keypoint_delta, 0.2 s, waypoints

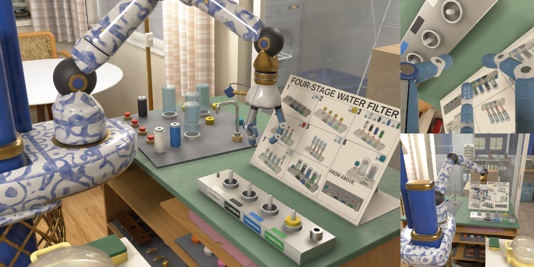R 153 492 1155, -5 100 -3, 68 6 73, 46, tips 0 -31 147, 27 15 146, -27 15 147. Base. Camera 659, 0 38 92, 100 1 0

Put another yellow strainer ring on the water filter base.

R488496553487499504507502495t500501500i501500500m500500500
